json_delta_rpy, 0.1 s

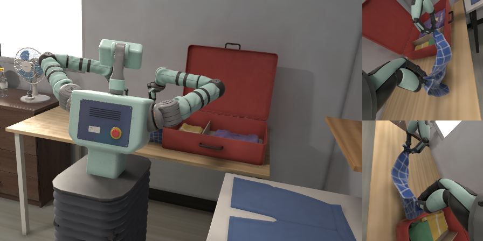R 456 -38 253, -4 -5 -100, 74 67 -6, 0, tips 12 36 102, 15 48 104, 4 48 104. L 456 143 250, -4 4 -100, -70 71 6, 0, tips 11 -39 101, 18 -45 104, 4 -43 103. Base. Camera -1212 -583 748, 93 21 -31, 25 -97 8

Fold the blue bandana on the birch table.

{"right": {"position": {"x": 1.4, "y": 0.5, "z": 13.7}, "rotation": {"roll": -0.2, "pitch": 0.2, "yaw": 0.4}}, "left": {"position": {"x": 1.5, "y": 1.5, "z": 13.8}, "rotation": {"roll": 0.1, "pitch": 0.1, "yaw": 0.2}}}
